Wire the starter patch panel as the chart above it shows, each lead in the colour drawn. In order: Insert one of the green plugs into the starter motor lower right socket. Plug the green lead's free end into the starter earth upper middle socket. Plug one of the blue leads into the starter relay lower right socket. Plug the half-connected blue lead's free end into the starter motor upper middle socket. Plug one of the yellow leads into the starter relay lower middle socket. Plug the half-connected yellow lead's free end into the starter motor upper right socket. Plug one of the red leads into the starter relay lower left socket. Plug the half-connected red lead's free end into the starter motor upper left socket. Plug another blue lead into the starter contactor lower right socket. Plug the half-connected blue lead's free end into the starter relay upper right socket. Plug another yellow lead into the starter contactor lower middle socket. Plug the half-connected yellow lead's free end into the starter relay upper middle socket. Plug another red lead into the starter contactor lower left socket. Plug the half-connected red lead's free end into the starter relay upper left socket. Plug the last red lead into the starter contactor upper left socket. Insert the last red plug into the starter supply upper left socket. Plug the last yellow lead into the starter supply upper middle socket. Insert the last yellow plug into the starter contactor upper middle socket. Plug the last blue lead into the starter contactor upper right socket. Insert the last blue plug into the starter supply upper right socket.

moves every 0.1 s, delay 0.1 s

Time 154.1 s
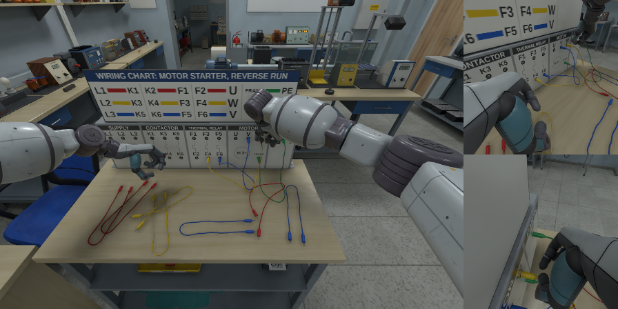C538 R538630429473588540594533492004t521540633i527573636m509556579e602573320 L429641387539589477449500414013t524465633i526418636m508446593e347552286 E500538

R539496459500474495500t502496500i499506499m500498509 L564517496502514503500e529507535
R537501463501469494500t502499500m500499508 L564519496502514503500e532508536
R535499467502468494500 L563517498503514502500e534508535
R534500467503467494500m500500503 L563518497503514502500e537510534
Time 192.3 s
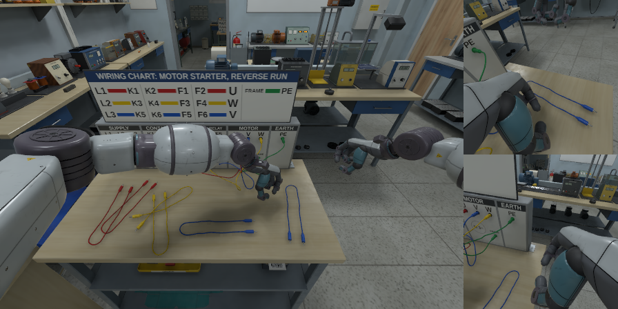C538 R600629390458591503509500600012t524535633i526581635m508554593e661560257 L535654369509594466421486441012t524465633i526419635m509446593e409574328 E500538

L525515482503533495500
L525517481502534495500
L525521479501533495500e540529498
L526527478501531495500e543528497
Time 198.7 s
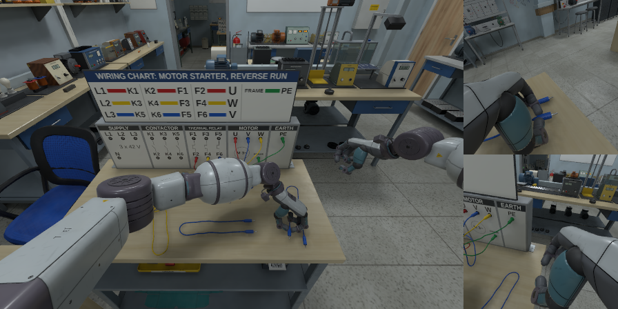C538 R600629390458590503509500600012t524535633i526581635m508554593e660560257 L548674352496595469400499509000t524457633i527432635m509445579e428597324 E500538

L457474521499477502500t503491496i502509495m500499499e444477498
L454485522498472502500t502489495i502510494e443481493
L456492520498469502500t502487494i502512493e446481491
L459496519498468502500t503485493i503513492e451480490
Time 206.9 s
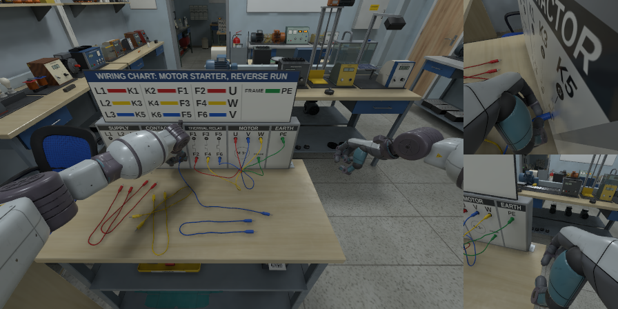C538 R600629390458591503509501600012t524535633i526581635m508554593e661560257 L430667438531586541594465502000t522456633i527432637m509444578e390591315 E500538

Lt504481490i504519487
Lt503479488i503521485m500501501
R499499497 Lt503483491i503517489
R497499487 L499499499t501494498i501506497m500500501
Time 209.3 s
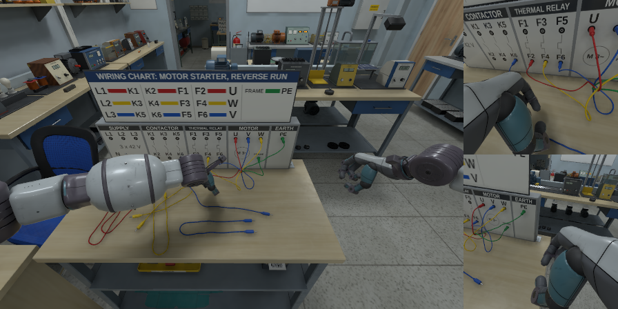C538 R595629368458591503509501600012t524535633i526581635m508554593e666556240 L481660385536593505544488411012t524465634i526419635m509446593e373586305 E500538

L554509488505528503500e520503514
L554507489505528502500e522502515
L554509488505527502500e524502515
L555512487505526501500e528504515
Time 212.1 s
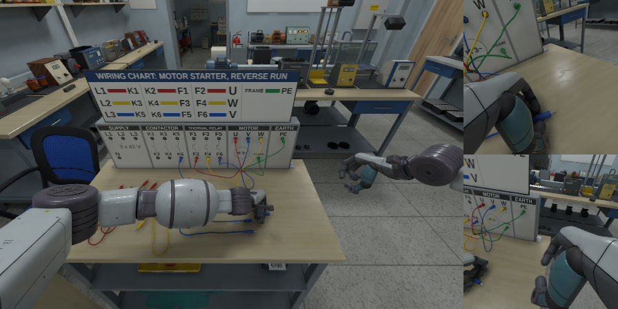C538 R595629368458591503509500600012t524535633i526581635m508554593e666556240 L529685374530595493478500402012t524465633i526419635m509446593e402601316 E500538

hold
hold
Lt500498500i500504500
Lt500496500i500505500
Li501505500
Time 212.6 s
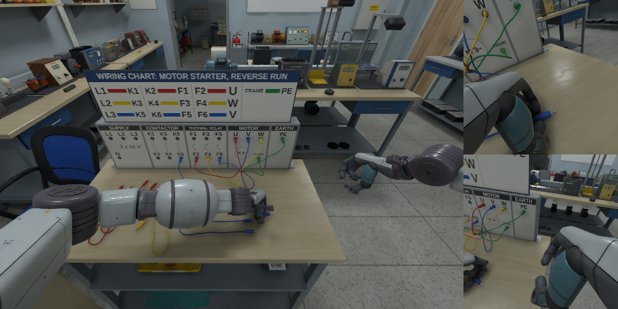C538 R595629368458591503509500600012t524535633i526581635m508554593e666556240 L529686374530595493478500402010t524464633i526420635m509446593e402601316 E500538

Li501505500
Li501505500
Lt499498500i500505500
Lt499497500i500505500
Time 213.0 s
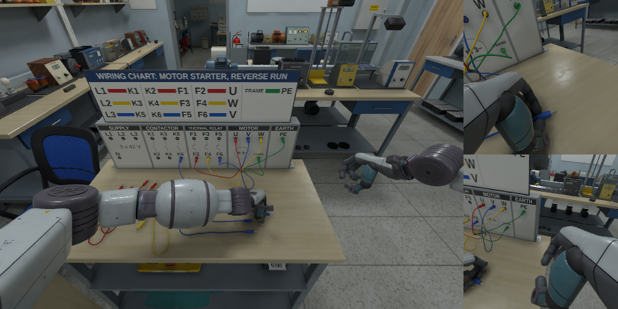C538 R595629368458591503509500600012t524535633i526581635m508554593e666556240 L529686374530595493478500402004t525461633i527427635m509446593e402601316 E500538

Lt499497501i500505500
Lt500500501i500501500
Lt501495498i501505497m500500498
Lt501489495i502511493m500501496
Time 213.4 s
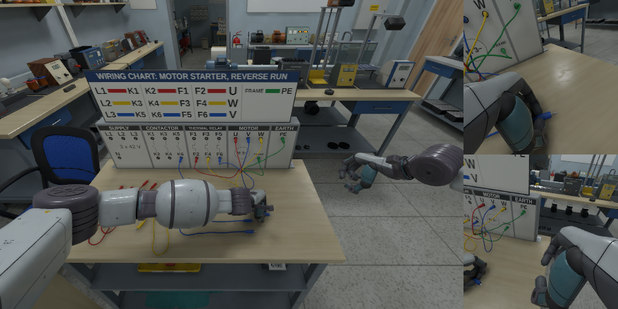C538 R595629368458591503509500600012t524535633i526581635m508554593e666556240 L529685374530595493478500402001t524459633i527430636m509446593e402601316 E500538

Lt502484492i503515490
Li503514492m500500496
Lt502484493i502515492m500500496
Li499514493m500500496
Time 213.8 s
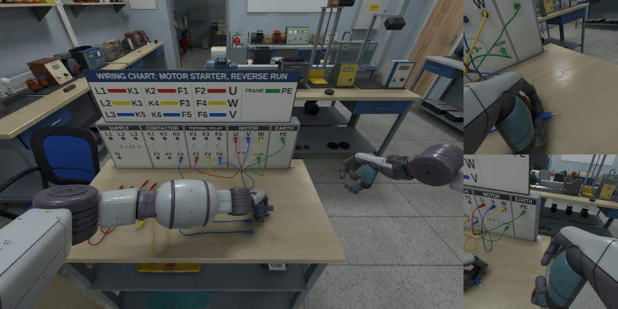C538 R595629368458591503509500600012t524535633i526581635m508554593e666556240 L529686374530595493478500402000t524458632i531432634m509446588e402601316 E500538

Lm500500496
Lt503484492m500500496
hold
L499496500m500500496
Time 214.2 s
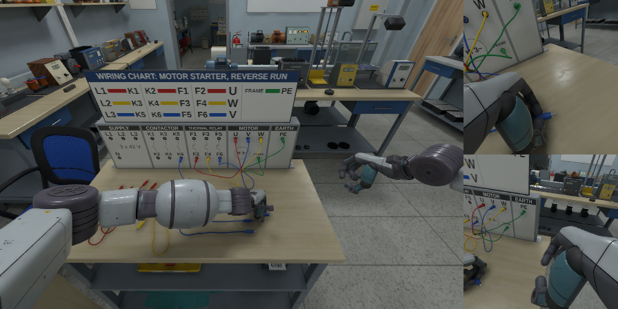C538 R595629368458591503509500600012t524535633i526581635m508554593e666556240 L529686374530595493478500402000t523458632i527432635m509446583e402601316 E500538

L498484500500499500500e496490504
L492470503499495500500t503485493i503513492m500499497e491483505
L481460508497489501500t503488494i502511494e486479503
L473461510494482501500t503489495i502509495m500498498e485482501
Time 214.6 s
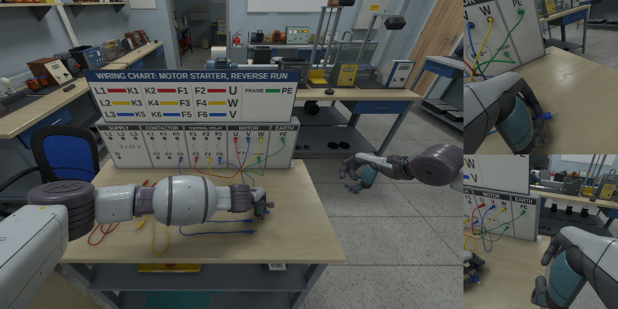C538 R595629368458591503509501600012t524535633i526581635m508554593e666556239 L528679374530595494481500402000t524458633i527432635m509446580e400597316 E500538

L468465512492476501500t503488494i502511494m500499499e487486500
L467472511491472500500t503486494i503512493e490491500
L467474513491470499500t503485493i503514492e492491500
L466475513491470499500t503484492i503515491e493492500
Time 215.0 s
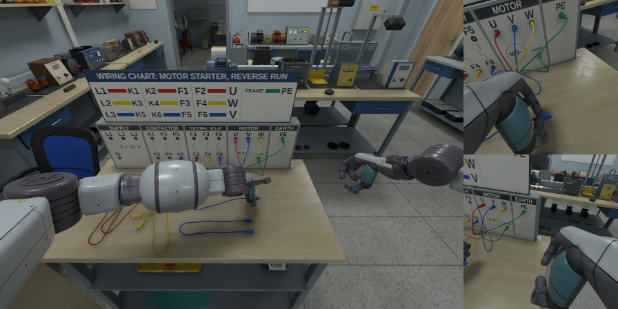C538 R595629368458591503509500600012t524535633i526581635m508554593e666556239 L514663380533594495518489402000t525457633i529432635m509444578e393590316 E500538

L466475512491470498500t502484492e494492499
L466476511491470497500e494493499
L466475512492470496500e493494499
L467476513492470496500e493495499
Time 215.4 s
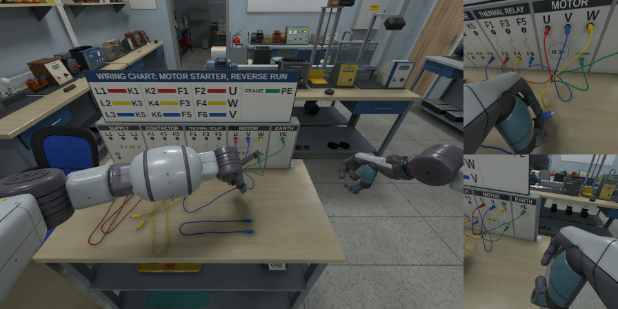C538 R595629368458591503509500600012t524535633i526581635m508554593e666556240 L500653385539592499557476421000t525457633i527432636m509444578e389588315 E500538

L468476514493471495500e494496499
L469476518494471494500e496495499
L471481522494470493500e500497501
L477483529495470492500e506498504
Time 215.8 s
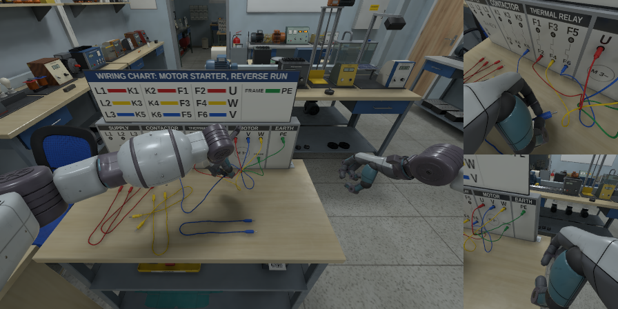C538 R595629368458591503509500600012t524535633i526581635m508554593e666556240 L486642392545589509581463454000t525457633i527432636m509444578e387586315 E500538

L483488534496470492500
L490492540498471493500
L496496545499473493500
L499499548499478494500e532498515
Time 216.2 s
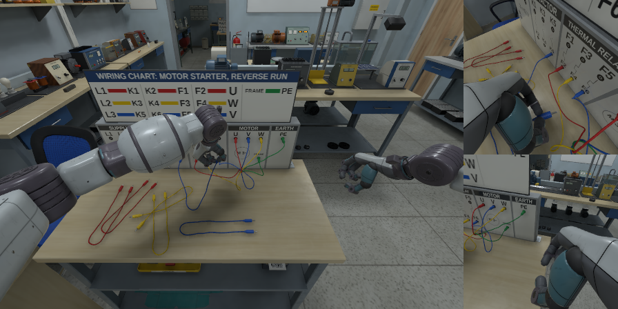C538 R595629368458591503509500600012t524535633i526581635m508554593e666556240 L480637408548584525587452493000t525457633i527432636m509444578e395587318 E500538

L501500549500485496500e533493516
L501500544501492498500e530492514
L501500533e523494510
L500499521e514495506
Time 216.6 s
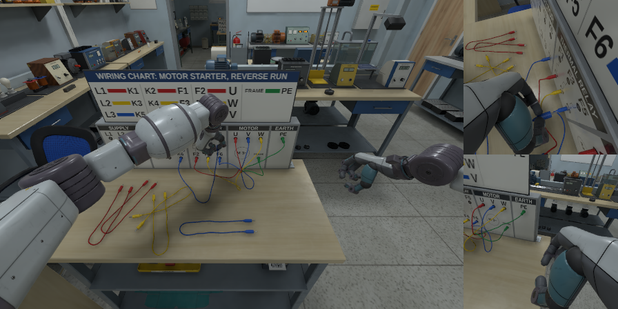C538 R595629368458591503509501600012t524535633i526581635m508554593e666556239 L480637427548582533584447510000t525457633i527432636m509444578e407584324 E500538

hold
L499500502t502486493i503513492
Lt501490495i502510494
Lt501494497i501506496m500500499
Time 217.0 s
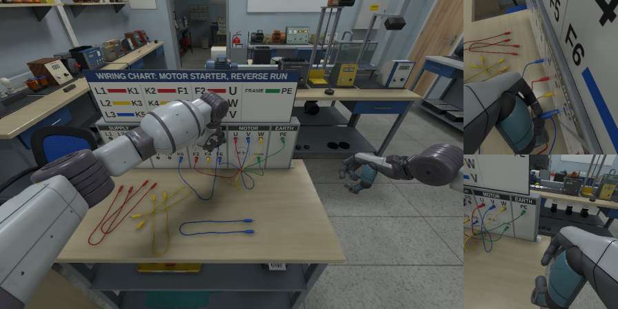C538 R595629368458591503509500600012t524535633i526581635m508554593e666556240 L480637431547582533584447510000t525457633i529432636m509444578e409584325 E500538

hold
Lm500499500
Lm500500501
hold
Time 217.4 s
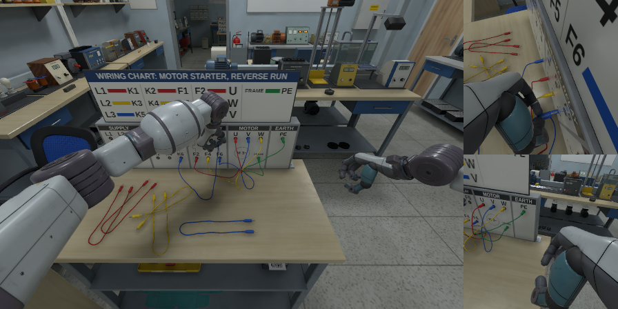C538 R595629368458591503509500600012t524535633i526581635m508554593e666556239 L480637431547581534584447509000t525457632i527431635m509444578e409584325 E500538

L500500501t501492497i501508496
L501500503
L501500505500501500500
L501499505500502500500
L501499505500503500500
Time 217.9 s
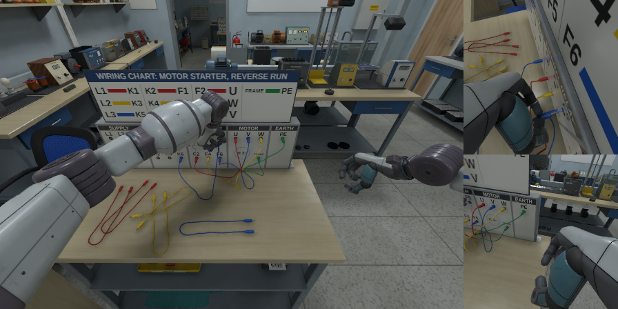C538 R595629368458591503509500600012t524535633i526581635m508554593e666556240 L480637432548581533584447509000t524457633i527431636m509444578e410583326 E500538

L501499506500503500500
L500500506500502500500
L500500506
L500500505
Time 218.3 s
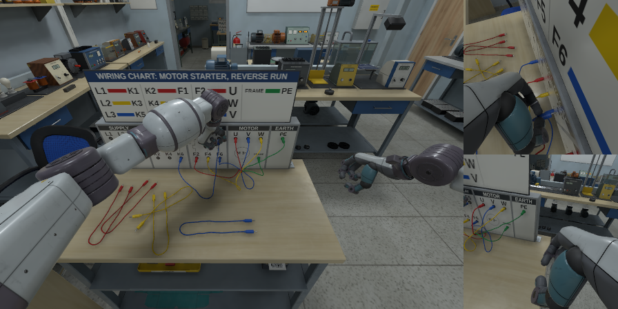C538 R595629368458591503509500600012t524535633i526581635m508554593e666556240 L481637434549582531585447506000t524457633i527431636m509444578e412583326 E500538

L500500505
L500500505
Lt502491496i502509495
Lt502489495i502511494
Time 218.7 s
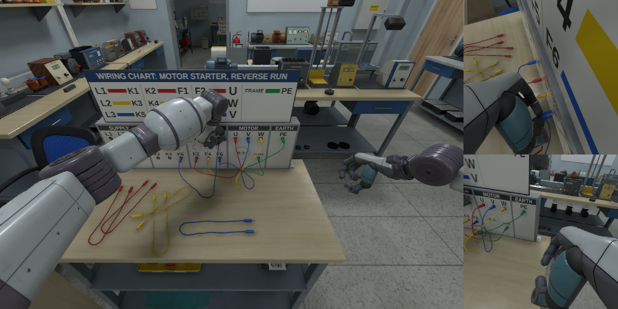C538 R595629368458591503509500600012t524535633i526581635m508554593e666556240 L481637436549581531585447506000t524457633i527431636m509444578e413582327 E500538

Lt503487493i503513492
Lt503485492i503515491
L500501501t503481490i504519488
L499500502501500500500t503480489i502520486
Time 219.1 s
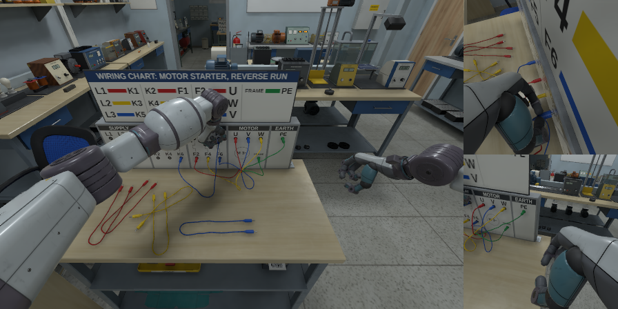C538 R595629368458591503509500600012t524535633i526581635m508554593e666556240 L480637436549582531585447506000t525456633i530431636m509444578e413582327 E500538

L498500503502499500500t503478488i503522486
L498502504502499500500
L498501505502499500500t504478488
L498501506502499500500
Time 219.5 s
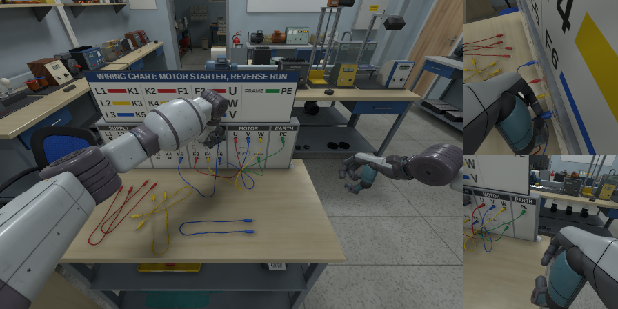C538 R595629368458591503509500600012t524535633i526581635m508554593e666556240 L480637437549581534585447505000t524456633i528432636m509444578e413583327 E500538

L498501507502498500500
L498501508502498500500
L499500508502498500500
L498500507
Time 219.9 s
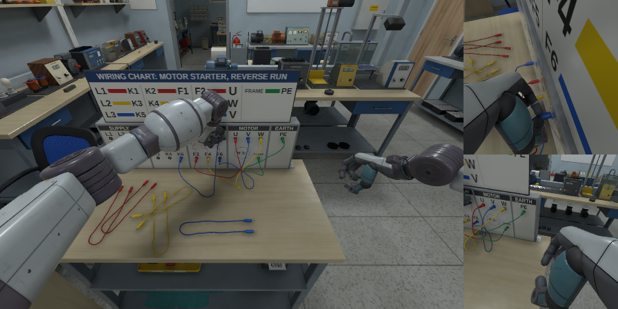C538 R595629368458591503509500600012t524535633i526581635m508554593e666556240 L480637439548580537585447505000t523456633i528431636m509444578e413583327 E500538

L498500509
L498500511
L498500512
L500502502500500500500
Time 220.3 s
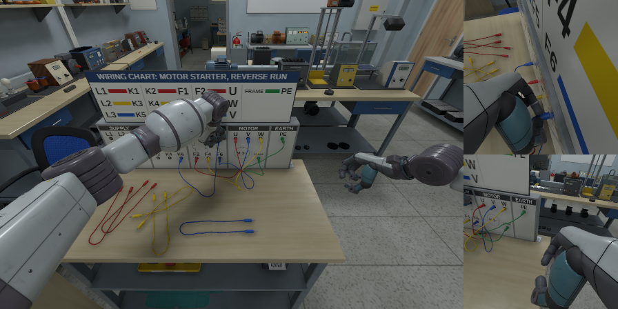C538 R595629368458591504509500600012t524535633i526581635m508554593e666556240 L480637440548579538585447505000t521456632i527431637m509444578e414583328 E500538

L499502501
hold
hold
hold
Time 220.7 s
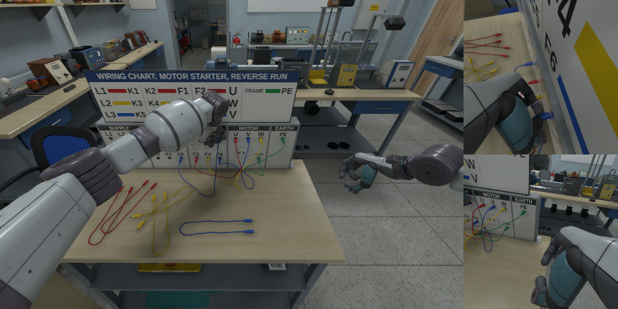C538 R595629368458591503509500600012t524535633i526581635m508554593e666556240 L480637439548579538584447505000t521456633i528432637m509444578e413584327 E500538

hold
L498501502
L498501501
L498501500t505479489
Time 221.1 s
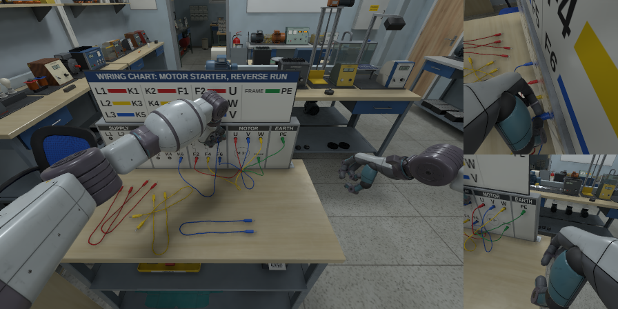C538 R595629368458591503509500600012t524535633i526581635m508554593e666556240 L480637439548579538584447505000t522456633i528432637m509444578e413584327 E500538

L498501499
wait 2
L498501500t504483491i503517489
Lt501494498i501506497
Lt500501500i500499500
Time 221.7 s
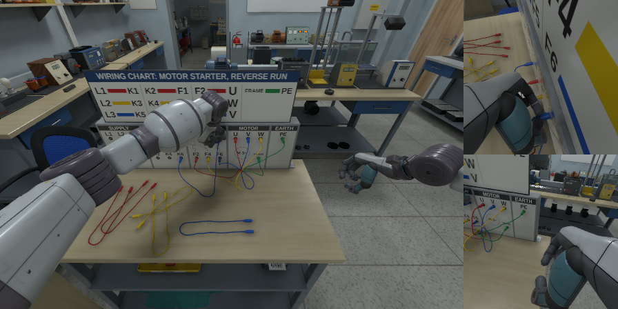C538 R595629368458591503509500600012t524535633i526581635m508554593e666556240 L480637439548579538584447505000t522456633i528432637m509444578e413584326 E500538

L497499498
L493494490t500501500
L486488481i500499500
L470485472500501501500t500502499i499497500
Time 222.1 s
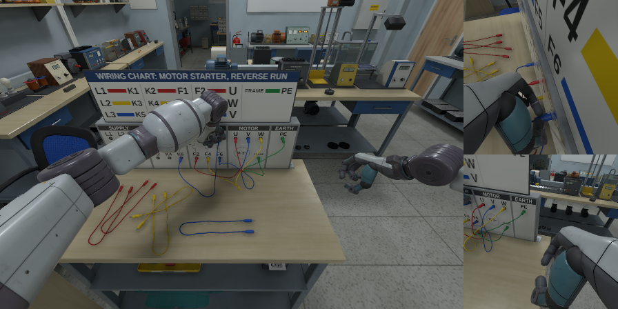C538 R594629368458591503509501600012t524535633i526581635m508554593e666556239 L478635436547580538585447505001t522459633i528431637m509444578e407584324 E500538

L454486466500503501500t501506499i498491499m500501506e444498478
L442492467500507502500t502509500i498489499m500502509e437496472
L438496470500511503500t502507501i499491499m500501510e438495468
L438500473500515505500t502503501m500500508e442494466
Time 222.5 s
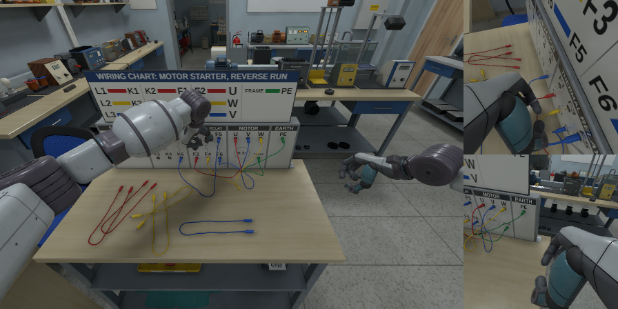C538 R595629368458591503509500600012t524535633i526581635m508554593e666556240 L459631423547580536586449499011t523465633i526422636m509446585e383583314 E500538

L439499476501519507500t501499500m500500506e445491464
L440499476502521508500e447489462
L441499476502522507500e450489459
L441499476503522507500e453488456
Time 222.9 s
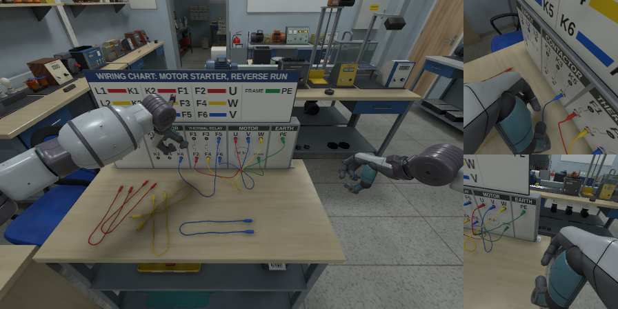C538 R595629368458591503509500600012t524535633i526581635m508554593e666556239 L436631414547584526588457478013t524466633i526419635m509446592e366580302 E500538

L440497477504521507500e455486453
L441499476505521506500e458486451
L442500476505522506500e461486449
L441498477505522505500e465485448
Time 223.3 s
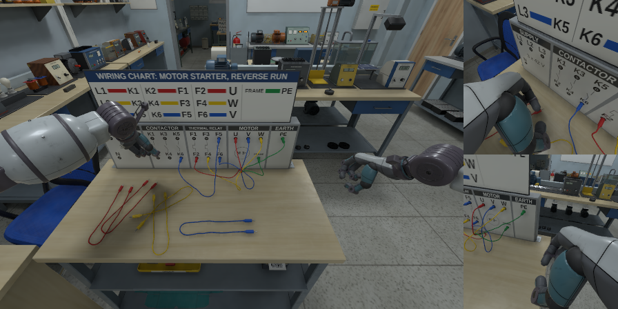C538 R595629368458591503509501600012t524535633i526581635m508554593e666556239 L408630402545588515578469446012t524465633i526419635m509446593e343573277 E500538

L441499477506521505500e469484448
L441499477507521504500e472482447
L442499476507522504500
R500500500 L441498477507522503500
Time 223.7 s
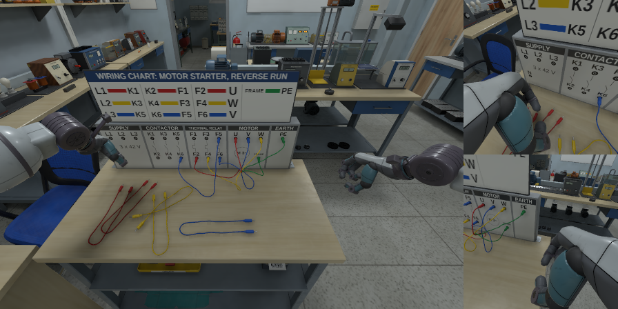C538 R595629368458591503509500600012t524535633i526581635m508554593e666556240 L384630392542590509559481421012t524465633i526419635m509446593e331566256 E500538

L442499477507521502500
L444500478507520501500
L447500479507519501500
L445500479507518501500
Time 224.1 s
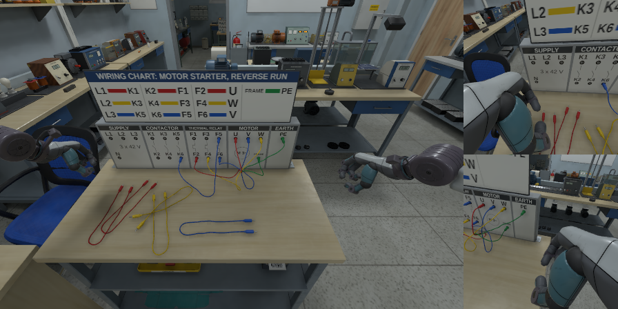C538 R595629368458591503509500600012t524535633i526581635m508554593e666556240 L363629383541591506536490407012t524465633i526419635m509446593e327561243 E500538

L441499477506516500500
L441500476504513500500
L446499477503509500500
L457500482
